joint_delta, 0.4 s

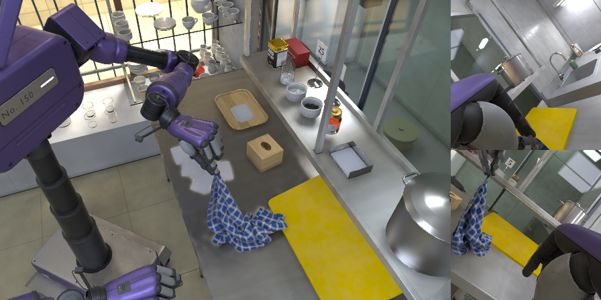R joints 59 61 -88 111 -3 -8 72, 742 -226 175, 37 37 -85, 60 60 52, 36, tips 26 39 218, 26 125 219, 11 76 130, -17 71 116, -37 68 105. L joints 49 46 -62 136 1 -80 70, 727 196 362, 53 -7 -85, -84 8 -53, 0, tips 27 -65 219, 29 -88 219, 11 -79 109, -18 -75 97, -39 -73 89. Torso joints 670. Camera 1171 -641 1476, -29 62 -73, 91 42 -1

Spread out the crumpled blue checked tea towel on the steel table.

R500500500500500500500501i500500500m500501500r500500500l500500500 L498499499501494497501500t500482495i501511496m500500500r500499499l501500501
